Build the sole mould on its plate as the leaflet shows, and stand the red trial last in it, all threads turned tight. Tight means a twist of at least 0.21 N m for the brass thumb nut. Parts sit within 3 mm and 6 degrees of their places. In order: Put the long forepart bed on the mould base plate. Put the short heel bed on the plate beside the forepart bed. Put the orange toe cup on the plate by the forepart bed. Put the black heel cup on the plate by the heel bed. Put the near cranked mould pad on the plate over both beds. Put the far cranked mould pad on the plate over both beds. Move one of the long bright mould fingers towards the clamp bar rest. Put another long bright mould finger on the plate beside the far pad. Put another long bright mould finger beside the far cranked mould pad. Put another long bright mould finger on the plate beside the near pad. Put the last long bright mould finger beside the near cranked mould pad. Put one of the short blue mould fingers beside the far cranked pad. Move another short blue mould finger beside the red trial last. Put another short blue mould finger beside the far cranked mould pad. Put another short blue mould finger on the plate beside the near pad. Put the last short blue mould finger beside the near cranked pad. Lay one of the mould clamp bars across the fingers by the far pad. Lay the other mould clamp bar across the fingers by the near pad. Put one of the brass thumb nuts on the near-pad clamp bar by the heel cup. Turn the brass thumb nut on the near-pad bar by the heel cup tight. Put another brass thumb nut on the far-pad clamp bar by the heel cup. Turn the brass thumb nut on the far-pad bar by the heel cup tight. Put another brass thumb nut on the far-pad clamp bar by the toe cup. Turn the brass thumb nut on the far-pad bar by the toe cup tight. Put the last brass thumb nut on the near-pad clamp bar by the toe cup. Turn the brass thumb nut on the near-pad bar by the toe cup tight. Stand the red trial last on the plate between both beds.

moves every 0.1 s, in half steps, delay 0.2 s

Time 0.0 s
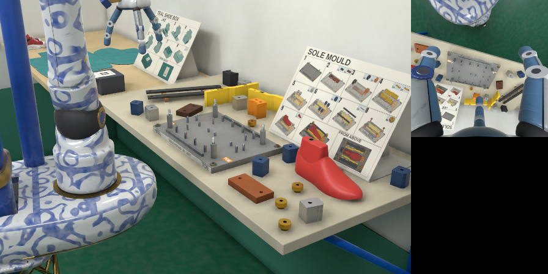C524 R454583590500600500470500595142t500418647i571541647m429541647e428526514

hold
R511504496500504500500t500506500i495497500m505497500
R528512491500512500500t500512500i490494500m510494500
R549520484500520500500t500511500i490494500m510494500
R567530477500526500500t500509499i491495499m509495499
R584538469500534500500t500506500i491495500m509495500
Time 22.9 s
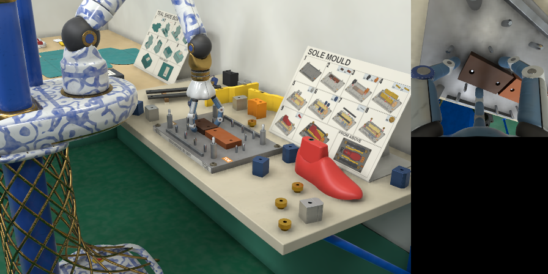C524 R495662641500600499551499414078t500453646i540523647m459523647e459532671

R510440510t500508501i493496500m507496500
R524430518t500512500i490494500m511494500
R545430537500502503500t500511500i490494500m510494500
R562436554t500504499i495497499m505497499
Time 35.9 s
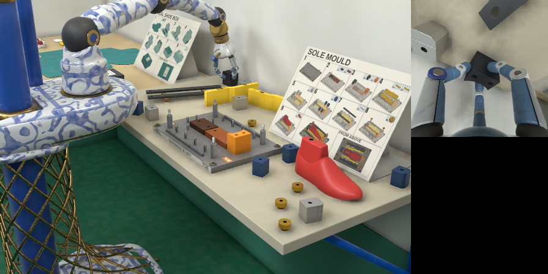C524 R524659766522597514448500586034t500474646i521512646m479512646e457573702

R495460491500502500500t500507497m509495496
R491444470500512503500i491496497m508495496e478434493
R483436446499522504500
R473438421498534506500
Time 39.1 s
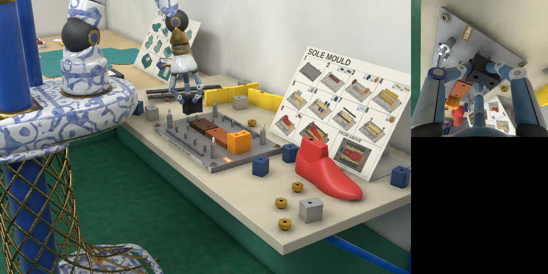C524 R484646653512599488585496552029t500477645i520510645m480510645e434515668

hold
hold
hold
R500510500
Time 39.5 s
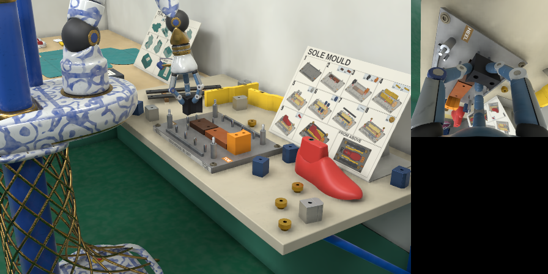C524 R484646653511599488585497552029t500477645i520510645m480510645e434515667

R500522500
R500526500
R500524500
R500522500i493495497m507497498
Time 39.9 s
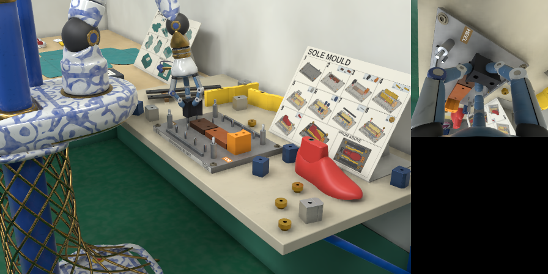C524 R484650653511599488585497552029t500477645i520510645m480510645e438517668

R500520500
R500512500
hold
hold
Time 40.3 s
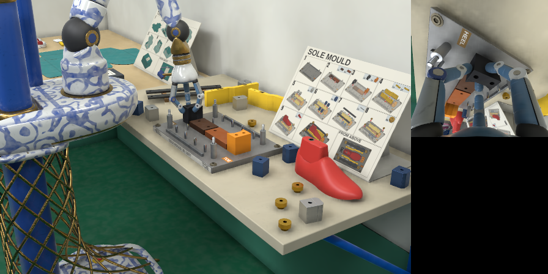C524 R485654653511599488585497552029t500477645i519509645m480510646e442519669

hold
Rt500503499i497499498m503498498
Rt500501500i501500500m501500500
R500498500t500499500m499501500
Rt500498500i501501500m499501500
Rt500497500i502501500m498501500
Rt500497500i502502500m498501500
Rt500495500i506504500m494504500
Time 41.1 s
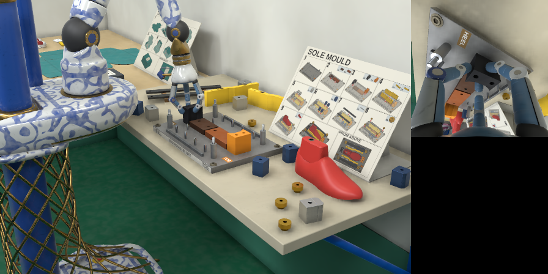C524 R484654653511599488585496552033t500474645i521510645m478511646e442519669

Rt500496501i505505501m494505500
Rt500497501m496504500
Rt500498501i502503501
hold
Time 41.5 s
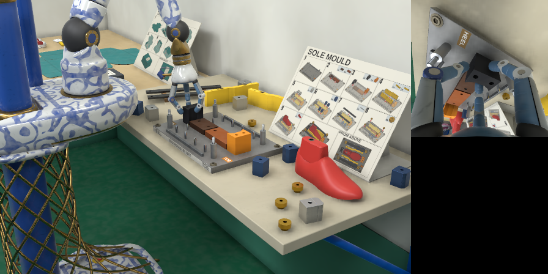C524 R485654653511599488585496552046t500469646i526515646m472516646e442519669

Ri501501500
hold
Ri501500500
hold
R502490501
R502472504
R509458517502496501500t500504500i496498500m503498500
R519452538500488503500
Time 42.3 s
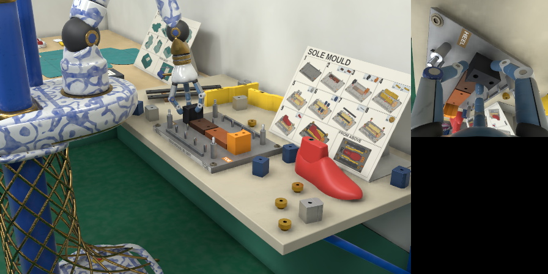C524 R485652653511599488585497552047t500469646i527516646m472516646e439518669

R533458561498472506500t500504500i496498500
R547470582498452509500t500504500i496498500m503498500
R556482597500440510500m503498500
R558492601501436511500m503498500e535528527
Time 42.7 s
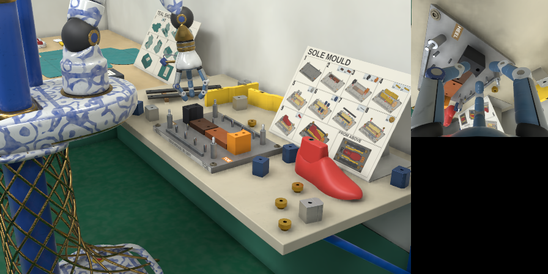C524 R490643663510599490576499565040t500473646i524514646m475514646e435517671

R559500604501434511500t500502499i497498499m503498499e541536529
R559502607503432510500t500501500i500499500m501500500e547540524
R559500604505432509500t500502500i498499500m502499500e550542521
R558500601507434508500t500504499i494497498m505497498
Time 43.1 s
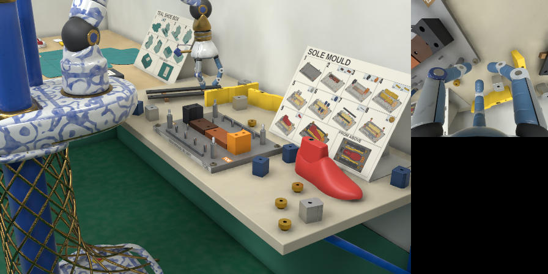C524 R503641686505600493536505593033t500476646i521512646m478512646e443524677

R555506599508436506500t500499501i500500501m500500501
R549512586506444505500i502501501
R538518568506458502500t500497501
R526526545504478501500
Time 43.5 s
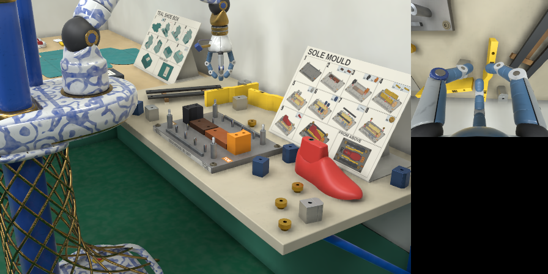C524 R515642708500600498488503599028t500477646i518511646m481511646e454536682

R514522524
R505512509
hold
hold
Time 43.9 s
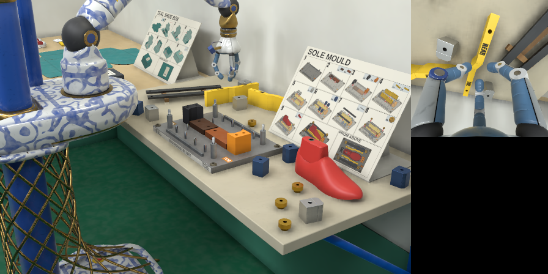C524 R520646717499600499473501596033t500475647i521512647m479512647e459542684

hold
R498516499501498498500
R498534499
R500542500
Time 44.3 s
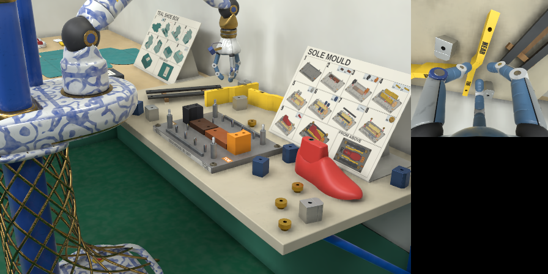C524 R520647717500600500473500596033t500475647i521512647m479512647e459543684

R500540500503500500500t500503500i497498500m503499500
R500532497t500509500i492496500m508496500
R501522498i494496500m506496500
Rt500505498i494496497m506496497
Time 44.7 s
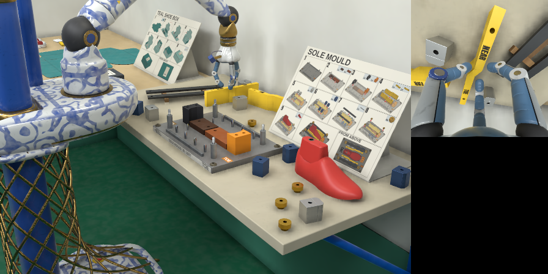C524 R520656717500600501472499596030t500477647i520512647m480512647e461547685

R500502500t500507496i489493494m510494494
Rt500512494i484491491m515491491
Ri486491492m512493493
Ri489491494m510493495
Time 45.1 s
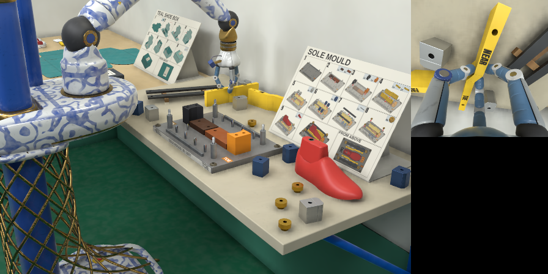C524 R520658717500600501472499596015t500483646i513508645m488507644e462547685

Rt500512494i491491494m508493495
R499498502
Ri492490494
hold
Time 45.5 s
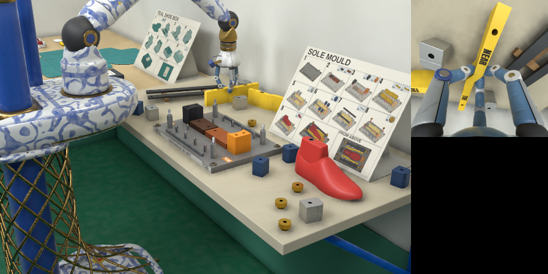C524 R520658717500600501472499596012t500483646i510508645m490507644e462547685

Rm507492495
hold
Ri493489494
R500488500
R500468500
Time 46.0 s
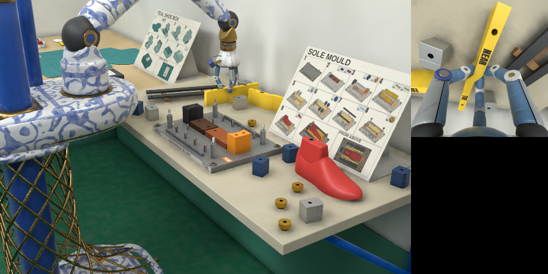C524 R520658717500600501472499596012t500483646i511508645m490506644e462547685

R498446499
R498424499i493489495m506491495e478464493
R498416496500502500500
R499418492500506500500
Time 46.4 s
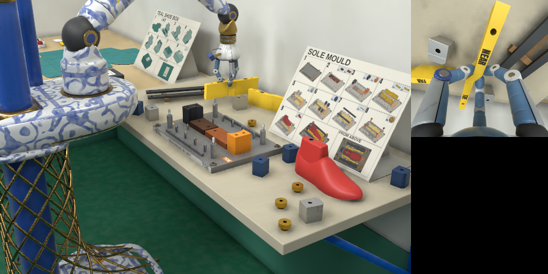C524 R520647717500600501472499596012t500483646i511507645m490506644e458541683

R494432475499514502500
R489454456497524500500
R482474432500532500500i494489495m506492496
R476488410500542500500
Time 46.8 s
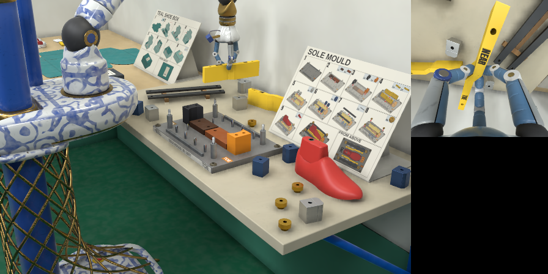C524 R519633711501600501483499599012t500482646i511507645m490506644e453532679

R472496392499548502500
R470498385499550502500
R470498385499552502500i495489495m505491495
R470498385499552502500e476470466
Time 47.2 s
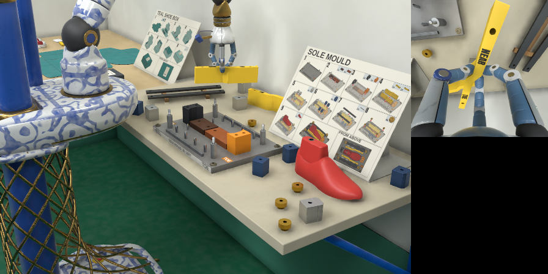C524 R512632689501600501518499598012t500482646i511507645m490505644e447522670

R468498384499552502500
R468498384497552500500
R470498383497552500500t500514493i496490495m504492496
R471500384499552502500
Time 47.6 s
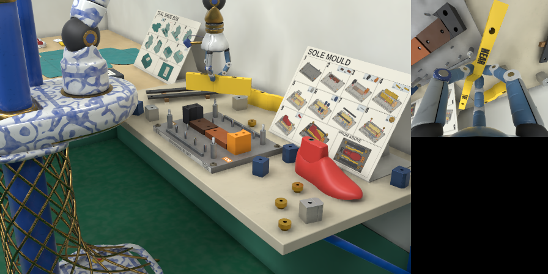C524 R505631664501600501555499583013t500482646i512506645m490505644e442516661

R471500384499552502500
R468498384499552502500
R471500391497548500500
R477504406497542500500
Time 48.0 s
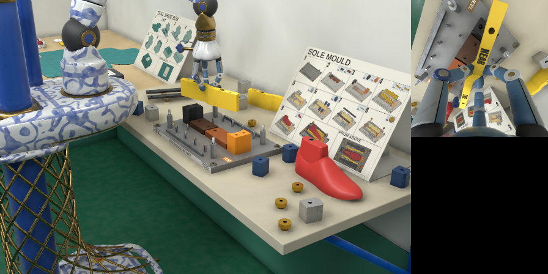C524 R498632638501600501583499555013t500482646i512506645m490505644e441512652

R482518428499532502500t500515493i496490496m503491496
R487538452499520502500e536518500
R494548472497510500500
R499546489
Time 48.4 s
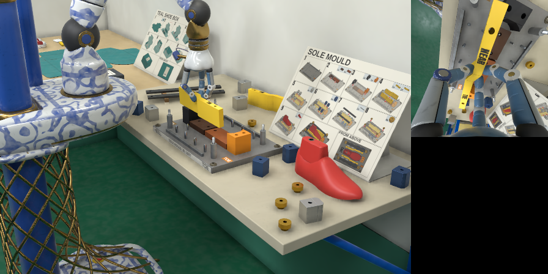C524 R494636622501600501594499533013t500482646i512506645m490505644e445514649

R500532497
R498514499
hold
hold
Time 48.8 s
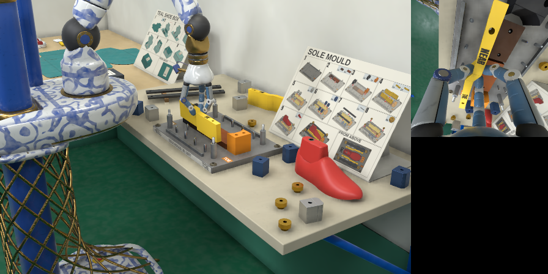C524 R494644620500600500595500532013t500482646i512506645m490505644e451517649

hold
R504512505492504504500
R507526508487506507500
R505528506489504504500
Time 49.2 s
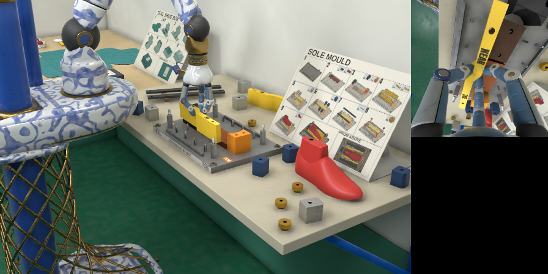C524 R494645620499600497595501531013t500482646i512506645m490505644e452518651

R500524500
R498524499500500500500
R500522500
R502512501
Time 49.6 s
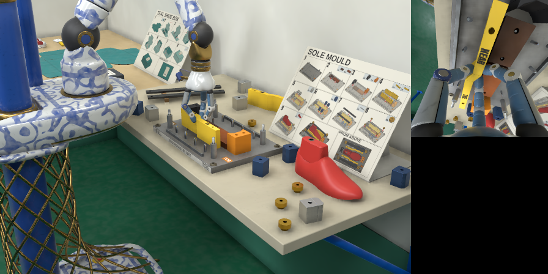C524 R494651621497600493596505529013t500482646i512506645m490505644e457523654

hold
Rt500516492i496491497
hold
R500502500t500512494i497494498m503495498
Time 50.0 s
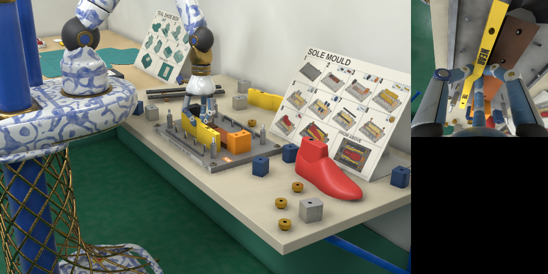C524 R494653621497600493596505529013t500482646i512506645m490505644e459524654

R500500500t500504498i499498499m501498499
Rt500499500i501500500m499500500
Rt500499500i502500500m499500500
Rt500498500i502501500m498501500
Rt500498500i503501500m497501500
Rt500496500i505502500m495502500
Rm496501500
Rt500499500i504502501m495503501
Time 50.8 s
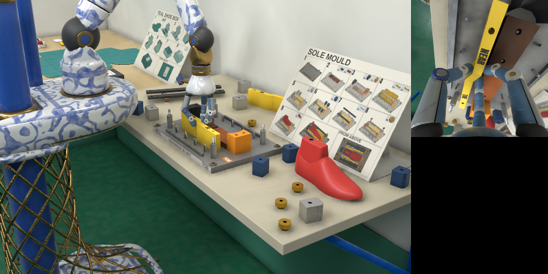C524 R494653621497600493596505529019t500478647i514508645m487506644e459524654

Ri503502501m495503502
Ri503502501m496504502
Ri502502501
Ri502502501m498502501
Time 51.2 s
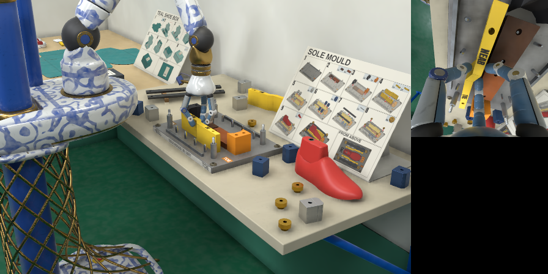C524 R494653621497600493596505529028t500476647i518510646m482509645e459524654

hold
hold
R500480500
R500462503
R505452509500506500500
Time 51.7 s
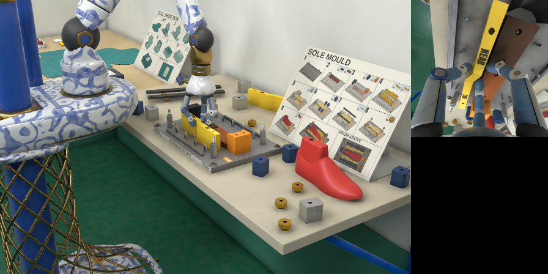C524 R494651621497600493596505529031t500476647i521512647m479512647e457523654

R515452517500514500500t500499500
R527464531500528497500
R537480544500544497500
R551490558500560497500e511528557
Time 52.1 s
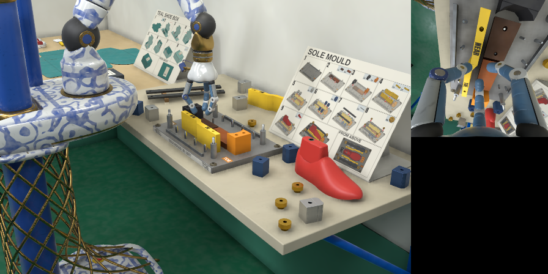C524 R498642625497600493598504517032t500476647i521512647m479512647e451520657

R560498569501570496500e515540565
R562500574502574494500e515544562
R563500572502576494500
R563500575502576494500
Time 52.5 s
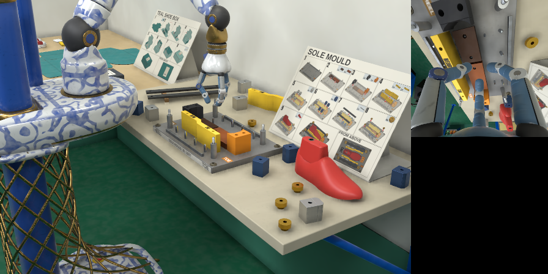C524 R510640639497600494594501467032t500476647i521512647m479512647e454528671

R565502576502576494500
R563502575502578494500
R563500575504578495500
R563500575504578495500
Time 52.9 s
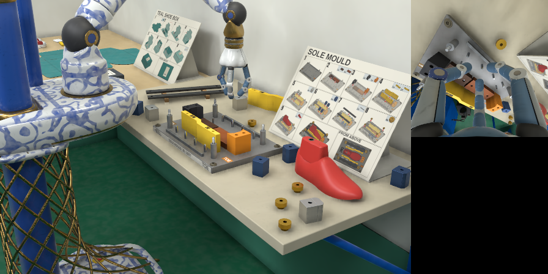C524 R524640656498600496560498420032t500475647i521512647m479512647e458539682

R565502576502576497500e524564528
R563500575502576497500e527564521
R565502573504578495500e530562511
R564500570504578495500
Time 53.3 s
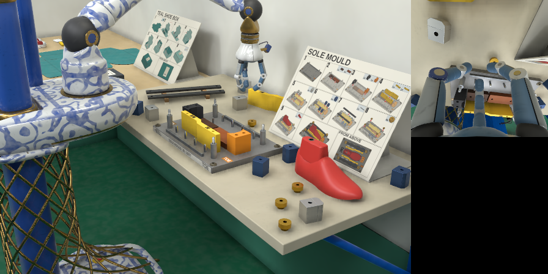C524 R538640673498600498506498400032t500475647i521512647m479512647e463553688

R563502569502574497500
R555508560504564498500
R543516546504550498500
R528524529502528497500
